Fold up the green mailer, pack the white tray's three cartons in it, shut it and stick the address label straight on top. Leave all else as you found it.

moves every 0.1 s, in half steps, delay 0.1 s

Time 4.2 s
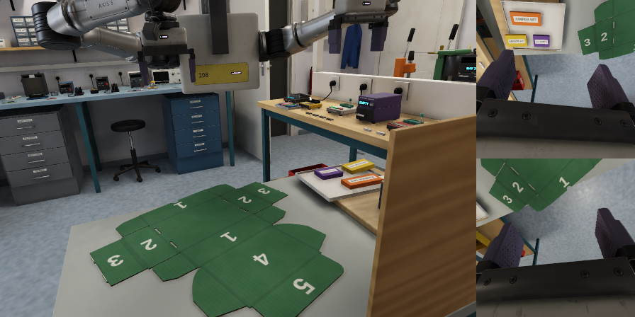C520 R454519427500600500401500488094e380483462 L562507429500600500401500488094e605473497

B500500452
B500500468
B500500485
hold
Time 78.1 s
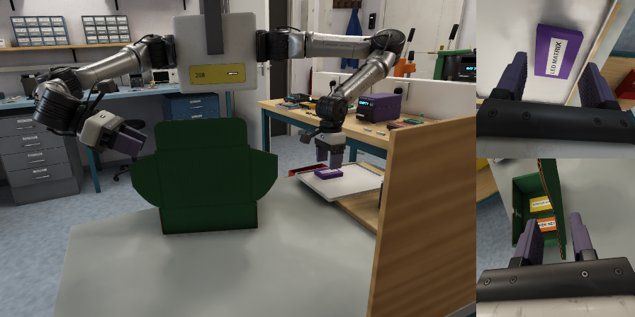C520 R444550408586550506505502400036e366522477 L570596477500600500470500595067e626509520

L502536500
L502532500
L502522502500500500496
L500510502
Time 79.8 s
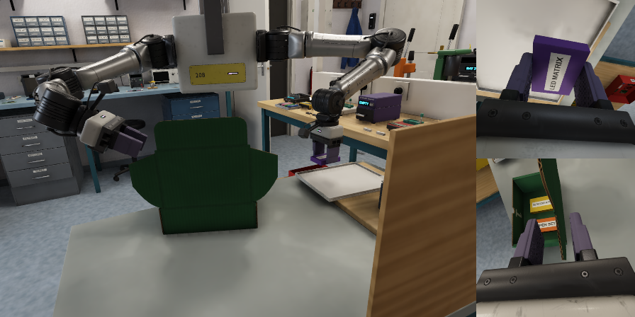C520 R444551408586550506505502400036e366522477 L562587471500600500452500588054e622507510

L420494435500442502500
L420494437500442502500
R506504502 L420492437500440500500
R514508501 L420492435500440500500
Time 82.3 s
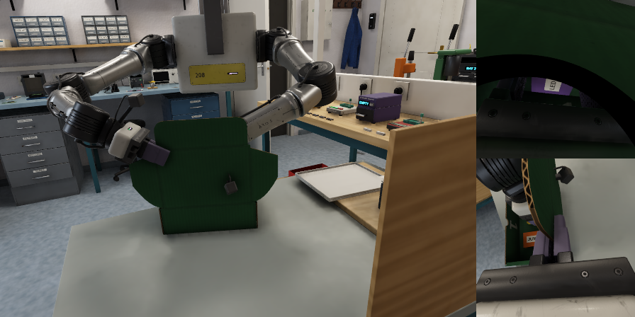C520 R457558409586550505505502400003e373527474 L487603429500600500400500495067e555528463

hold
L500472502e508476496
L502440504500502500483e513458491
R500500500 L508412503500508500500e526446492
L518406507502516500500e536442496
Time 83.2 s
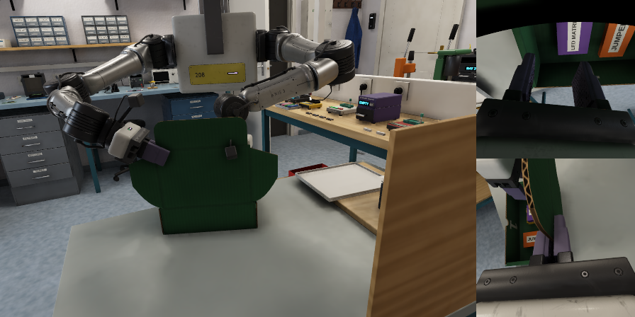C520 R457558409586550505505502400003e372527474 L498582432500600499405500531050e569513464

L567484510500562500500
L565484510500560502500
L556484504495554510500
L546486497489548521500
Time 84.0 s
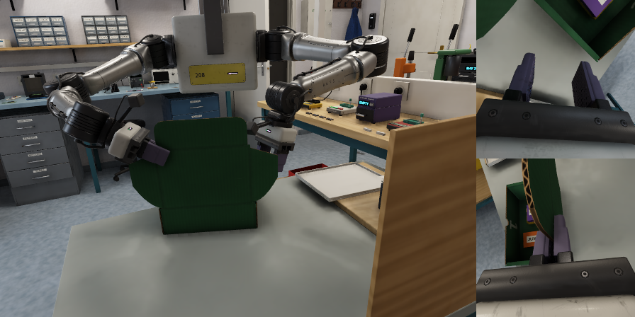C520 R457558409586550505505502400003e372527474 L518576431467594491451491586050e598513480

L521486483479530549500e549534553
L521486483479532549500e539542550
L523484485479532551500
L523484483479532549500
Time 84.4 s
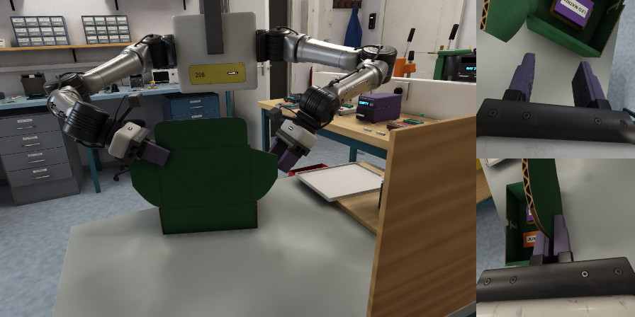C520 R457558409586550505505502400003e372527474 L522573427437577490472490596050e605518489

L522486475481530545500
L522488461484526539500
L519492425490516527500
L511498391e428516436
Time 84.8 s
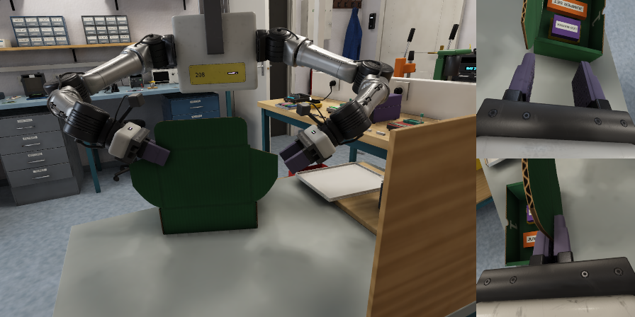C520 R457558409586550505505501400003e372527474 L528570417414551497495497600050e602532491

L493500392498502502500e417502427
L477500419e424498439
L467502460e452498465
L463500492e481498487
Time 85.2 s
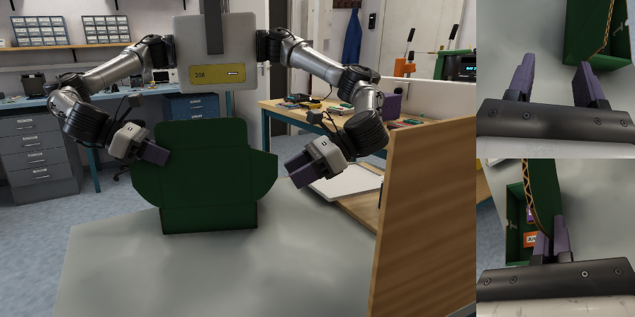C520 R457558408586550505505502400003e373527474 L525570400413549497496498600050e590533480

L473500520e511502509
L486500537e529502522
L489502543e534500526
L481500541
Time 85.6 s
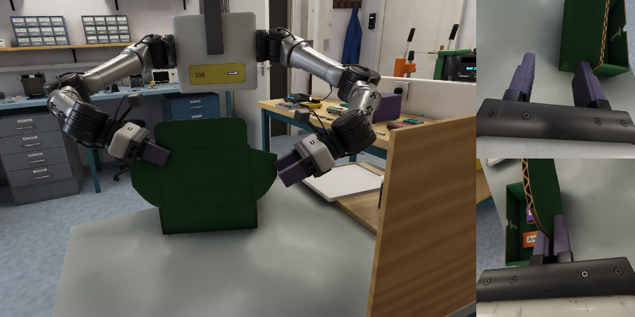C520 R457558409586550505506501400003e373527474 L520570406414550497495498600049e592533482

L470500536
L464500532
L459500525
L455500515
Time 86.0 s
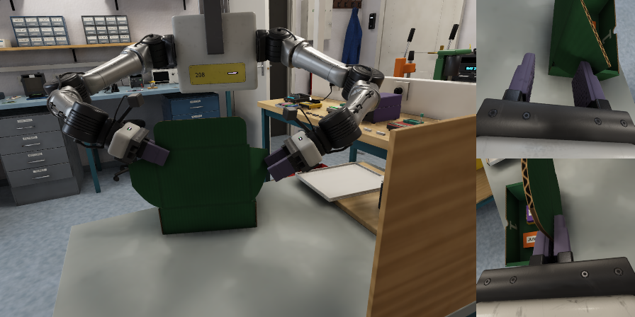C520 R457558409586550506506502400003e373527474 L514570413414550497496498600050e594533484

L452500505
L454500497e479498483
L459498491
L465498488500498500460
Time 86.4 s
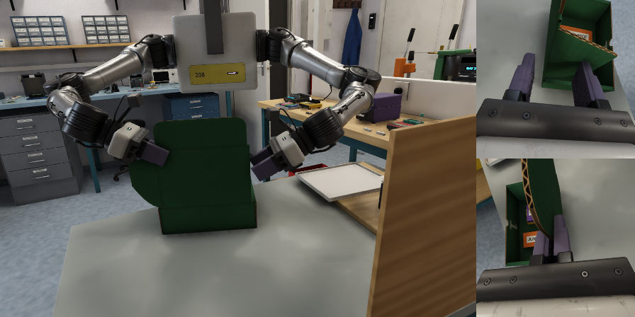C520 R457558409586550505505502400003e372527474 L505570413414550497496498600050e590533481

L467500488500498500460
L471502488500500500460
L477500489
R502500500500500500540 L486500493498498500460
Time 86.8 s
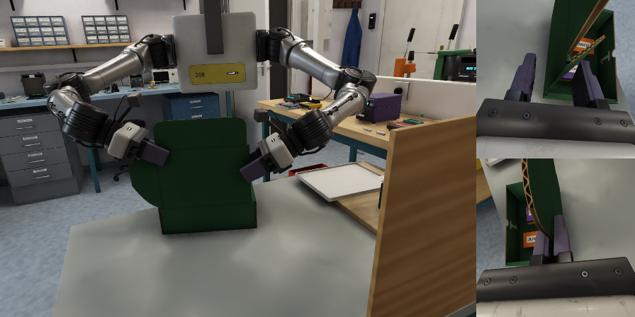C520 R457558408586550505505502400003e372527474 L499570411413550498496497600039e586534478

R502500502500500500540 L492500497498498500461
R502500502500500500540
R502500502500498500540
R500500500500498500540
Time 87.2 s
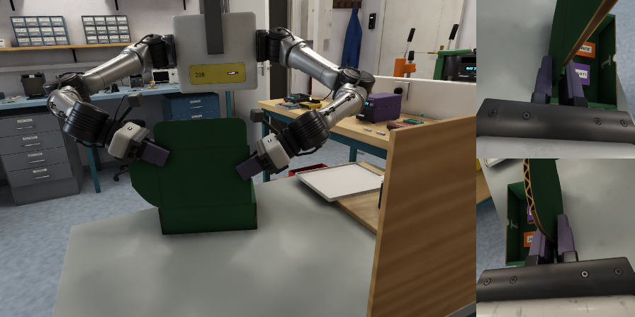C520 R457558409586550504504501400014e372527474 L498570411413550497495498600008e585534478

R500500500
hold
hold
hold
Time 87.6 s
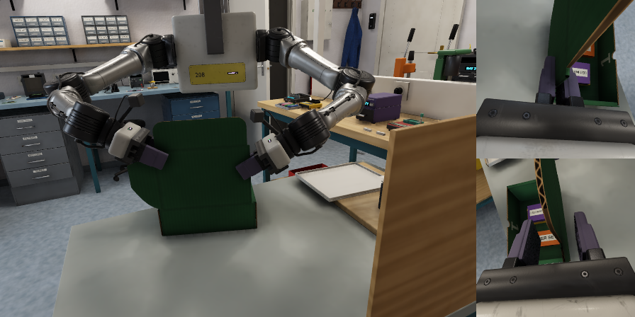C520 R457558409586550505505501400049e373527474 L498570411413550497495498600006e585534478

hold
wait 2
R484492497
R463482492e484482503
R439468488500498500500 L500500500
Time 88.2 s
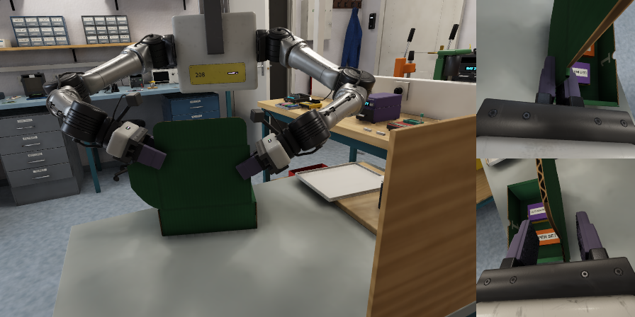C520 R454556408586550505505501400049e371525475 L498570411413550497495498600006e585534478

R427462483502496500500
R430470466
R440482446
R456504433
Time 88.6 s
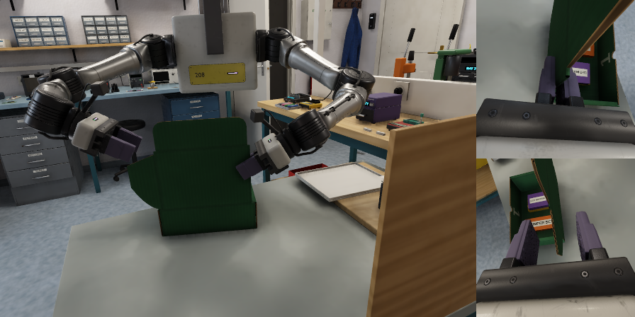C520 R439550401586550507507502400049e371522474 L498570411413550497495498600006e585534478

R468528434
R486562465
R498588498e526534496
R501586514e510534503
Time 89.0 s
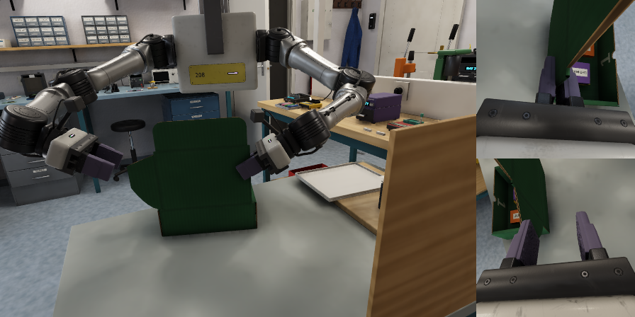C520 R435561393586550507507502400049e381526469 L498570411413550497495498600006e585534478

R501564514e504528508
R501534522e479516517
R502510536e456510527
R505500544e450506529
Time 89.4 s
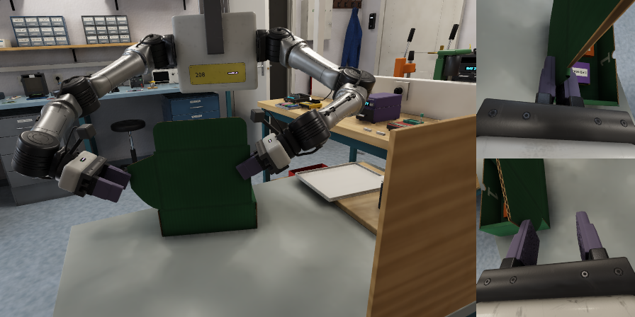C520 R435570398586550507507502400049e377530473 L498570411413550497495498600006e585534478

R513498543
R524500539
R532500534
R538500528
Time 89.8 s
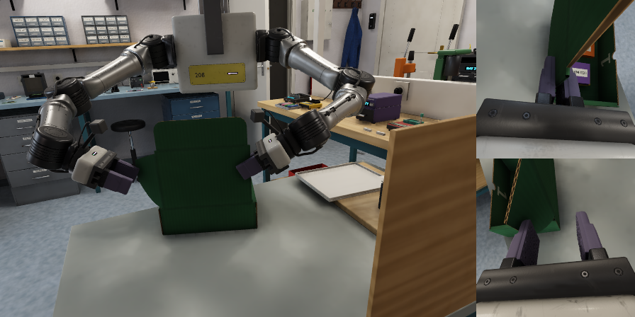C520 R438570405586550507507502400049e371531477 L498570411413550498497498600006e585534478

R541500521
R545500511
R544500503
R542500495
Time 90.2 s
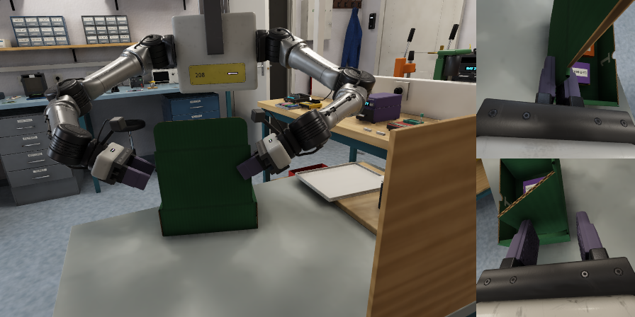C520 R447570409586550507507502400050e370532478 L498570411413550497495498600006e585534478

R538500492500500500460e523496485
R533500490500500500460
R529500490500500500460
R522500493500500500460
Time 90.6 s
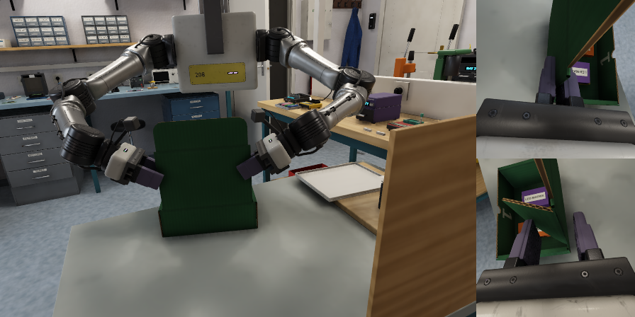C520 R454570408586550508508502400039e374532475 L498570411413550496495498600006e585534478

R514498497500502500465
R508498499
hold
R502500500500500500500
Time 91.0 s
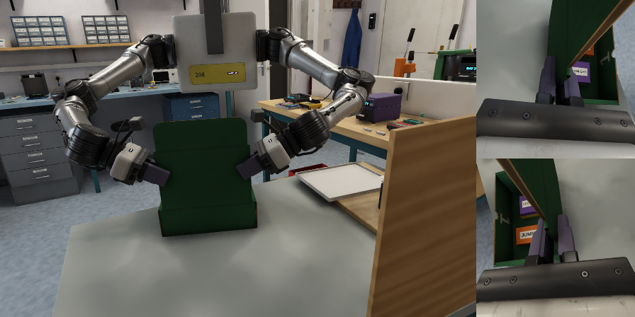C520 R456570407586550507507502400010e376532474 L498570411413550497496498600006e585534478

hold
hold
hold
hold
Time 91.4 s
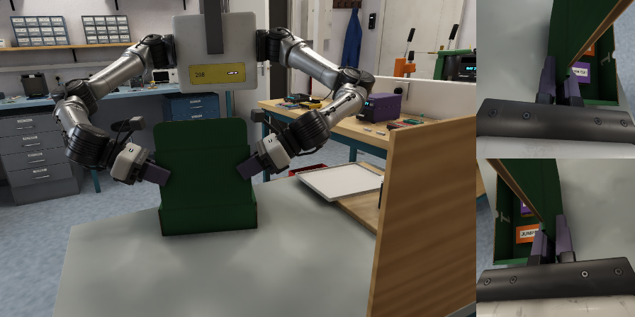C520 R456570408586550508508502400006e377532474 L498570411413550497496498600006e585534478

hold
L498500502500498500540
L498500504500498500540
L499500510500500500540
L499500514500500500540
L503500518500500500534
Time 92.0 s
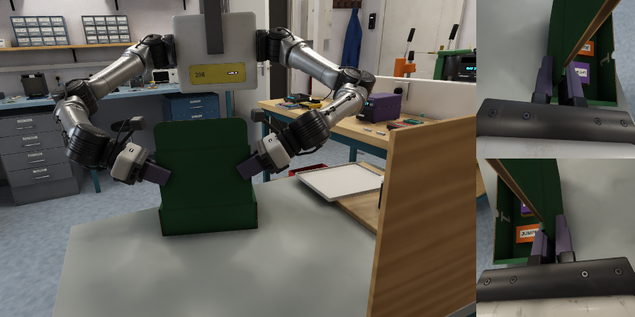C520 R457570408586550508508502400006e377532474 L498570412413550497495498600016e586534478

L509500517
L517500517
L523500515
L533500510e525492514
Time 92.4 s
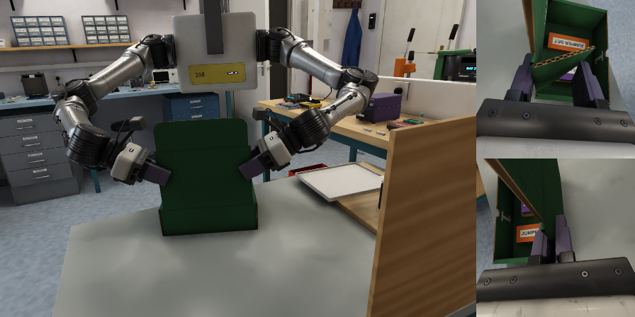C520 R457570408586550508508502400006e377532474 L501570416413550497495498600051e590534481

L545500507
L554500503
L556496498500500498505
L546478493501498490500
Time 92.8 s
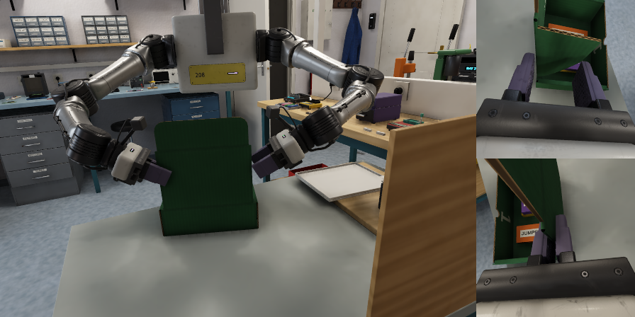C520 R457570407586550508508502400006e377532474 L509570417414550497495498600050e595533484

L529452486501498480500
L524424474500498466500e508412475
L524408462499498456500
L506416435501498452500
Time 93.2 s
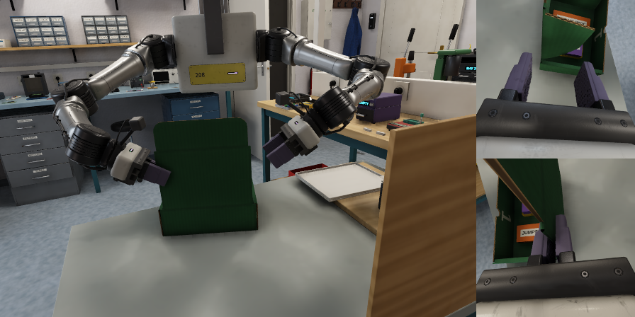C520 R457570407586550507507502400006e377532474 L517558413425565496493499600056e598517481

L479438415503498450500
L449454419501498448500
Re500500500 L428462434497498448500e371424432
L405472462491496446500e368426446
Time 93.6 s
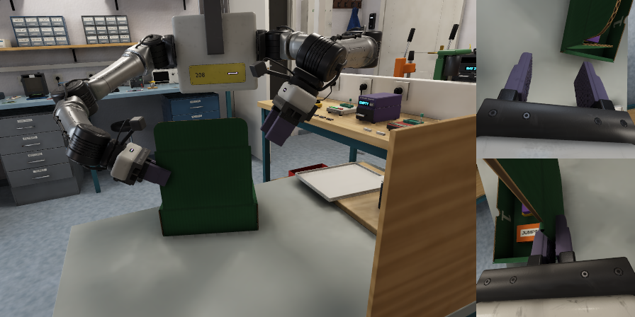C520 R457570407586550507507502400006e377533474 L511545397453588495492501600056e575500465

L389478481487496447500e363438459
L381484492487496449500e352446471
L383482495487496455500
L394488503490498469500
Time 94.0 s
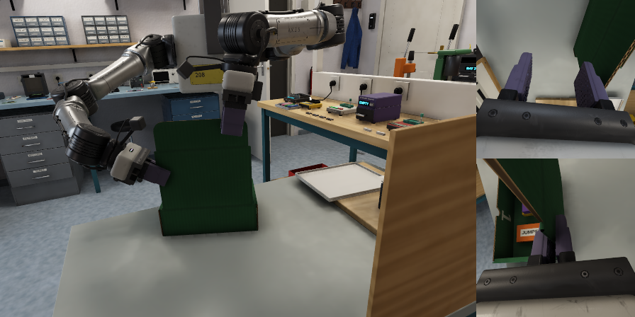C520 R457570407586550507507502400006e377532474 L491540393486598487491511599056e552491459

L405494512495498482500
L427500515
L447502515
L472508526
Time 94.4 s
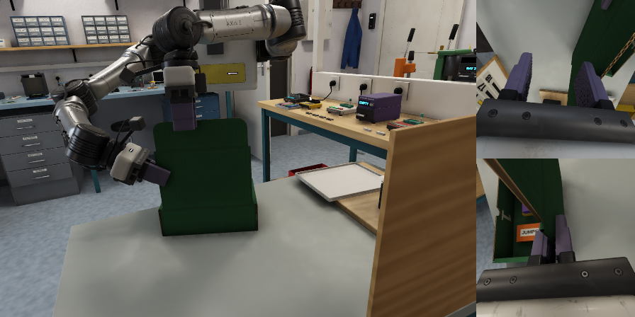C520 R456570407586550507507502400006e377533474 L471538394502598483492517598056e529488459

L488512539
L497514542502502500500e530490500
L499518540504502502500e524492498
L498526536508500501500
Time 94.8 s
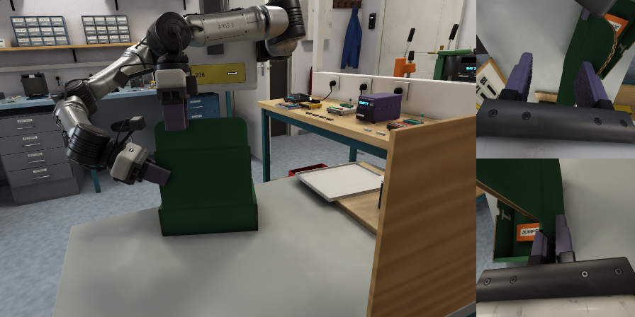C520 R456570408586550508508501400006e376532474 L467540402502599483493517598055e532487459

L498534534510500501500
L496542530510500501500
L497546522510500501500
L497546514512500501500
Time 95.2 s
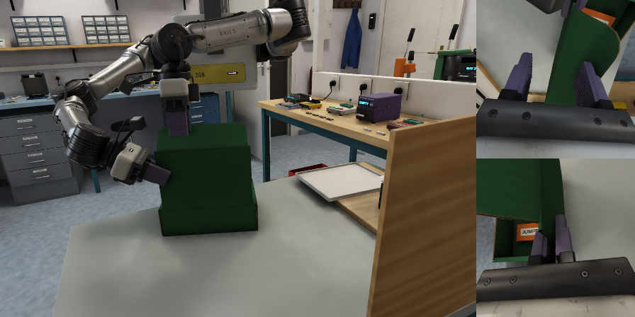C520 R456570407586550508508502400006e377532474 L467546408501599490493510599056e533491458

L499542508512500501500
L498534504510500501500
L498526502510500501500
L498516500
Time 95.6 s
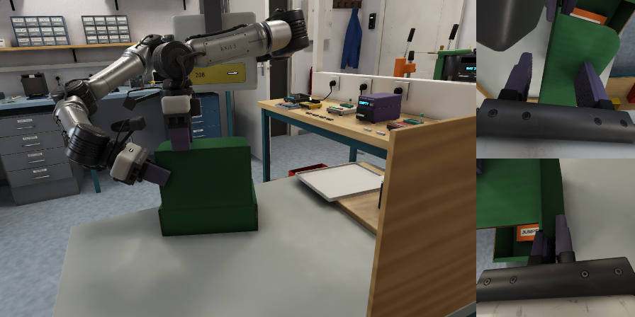C520 R456570407586550507507502400006e377532474 L467553410501600498493502600056e532496458

hold
hold
hold
R500500502500500500540
R500500504500500500540
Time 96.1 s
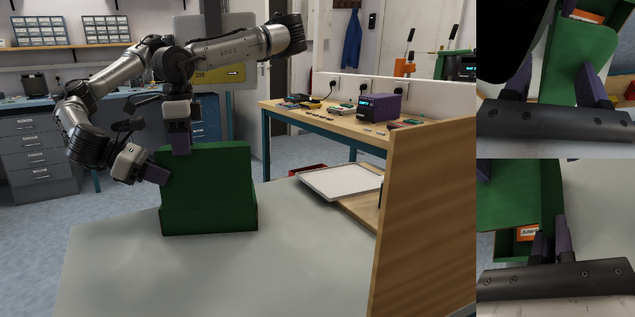C520 R456570407586550507507502400006e376532474 L467554410501600500493500600056e531496458

R499500510502500500540
R497500514502500500540
R495500520502500500540
R489500519500500500535
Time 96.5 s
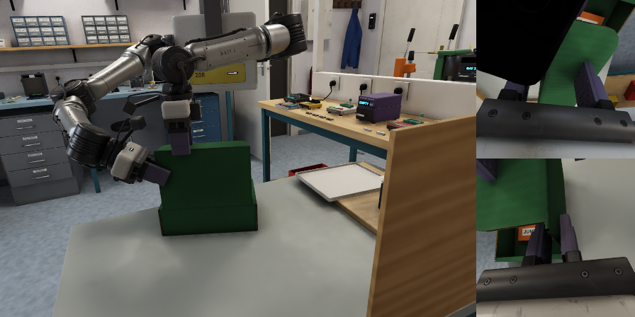C520 R456570409586550507507502400019e375533475 L467554410500600500493500600056e531496458

R481500515
R477500512
R466500508
R456500503e477492513
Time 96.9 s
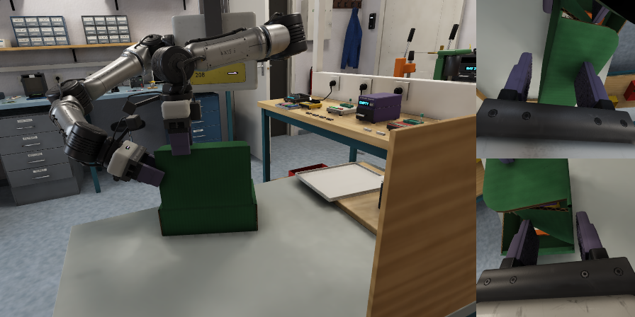C520 R451570412586550507507502400050e370533478 L467554410500600500493500600056e531496458

R448500495e479490511
R447500489500500500460e485494509
R463510486500502504460e496496500
R481524479499502512460
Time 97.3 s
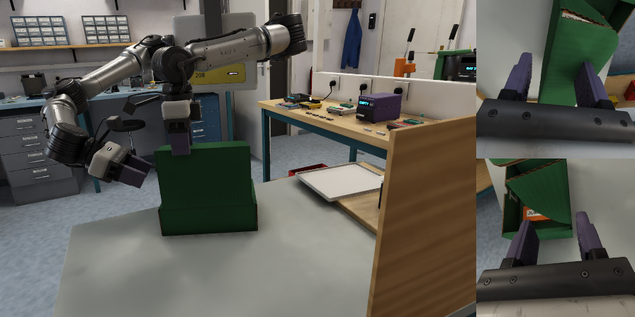C520 R441570411586551507507502400050e367531480 L467554410500600500493500600056e531497458

R490542467498502524460
R489558457496504530463
R497568456496504528500
R510574465497504522500
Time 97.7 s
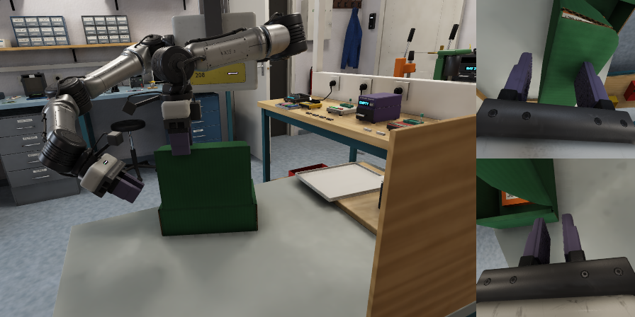C520 R439582402575566504504501400010e375531474 L467554410500600500493500600056e531496458

R529572478499502514500
R543568489e559526482
R558552500e549520487
R563532510 L500506502
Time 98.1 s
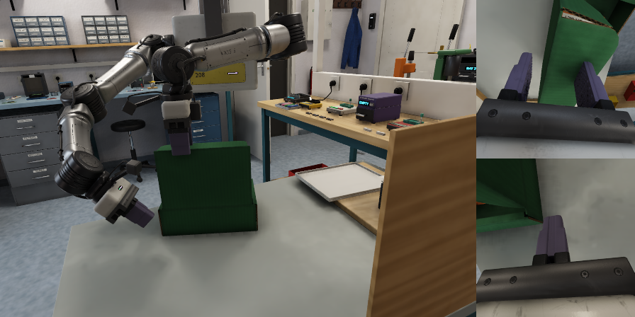C520 R448596399571571503504501400000e387536470 L467554410500600500493500600056e531496458

R547518517 L499512514500504500500
R527510522 L500520530500508500500
R509502519 L499526540
R503500512 L501530542e524500500
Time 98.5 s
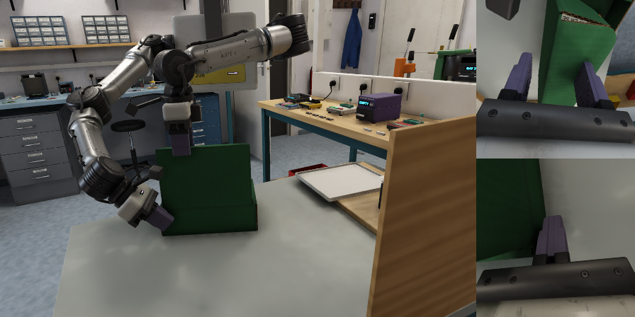C520 R455598403571571503503500400000e387538471 L466557415500600500496500600056e534497458

R500500504 L501532540496502500500
L501534540
L501540542494500500500
L500542538490500499500
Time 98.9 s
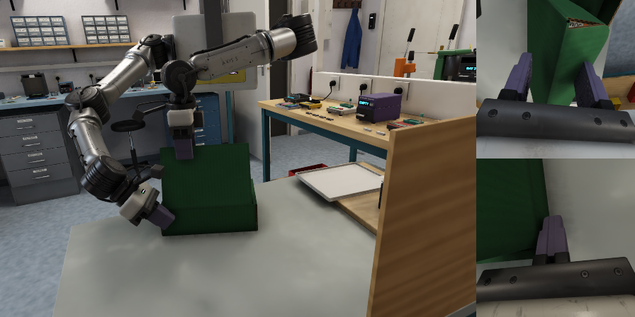C520 R455598404571571503503500400000e387538471 L466563424500600498497502600056e539498458

L500540532484500499500
L500538528480500499500
L502536524476500500500
L501532520478500499500e500496500
